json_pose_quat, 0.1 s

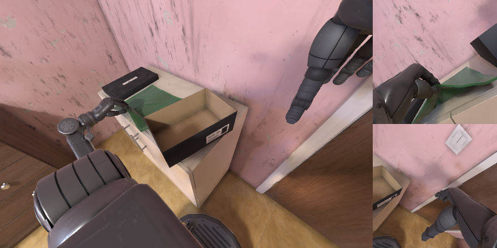R 365 52 343, 0 0 -100, 100 0 0, 96, tips 15 -12 123, 21 106 124, 4 106 125, -13 107 122, -28 104 102. L 250 627 71, 76 0 -65, -65 1 -76, 0, tips 16 -41 125, 22 -54 127, 6 -50 126, -12 -47 122, -27 -49 109. Camera 129 60 484, 42 50 -76, 68 -72 -11
{"right": {"position": [0.365, 0.052, 0.343], "rotation": [0.000, 0.707, 0.708, -0.001], "gripper": 0.096, "thumb": [0.015, -0.012, 0.123], "index": [0.021, 0.106, 0.124], "middle": [0.004, 0.106, 0.125], "ring": [-0.013, 0.107, 0.122], "little": [-0.028, 0.104, 0.102]}, "left": {"position": [0.250, 0.627, 0.071], "rotation": [0.295, -0.641, 0.645, -0.294], "gripper": 0.000, "thumb": [0.016, -0.041, 0.125], "index": [0.022, -0.054, 0.127], "middle": [0.006, -0.050, 0.126], "ring": [-0.012, -0.047, 0.122], "little": [-0.027, -0.049, 0.109]}}

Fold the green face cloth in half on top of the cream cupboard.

{"right": {"rotation": [0.000, 0.707, 0.708, 0.000]}, "left": {"position": [0.266, 0.628, 0.089], "rotation": [0.254, -0.655, 0.665, -0.254], "thumb": [0.021, -0.084, 0.100], "index": [0.018, -0.027, 0.114], "middle": [0.005, -0.037, 0.119], "little": [-0.028, -0.049, 0.109]}}
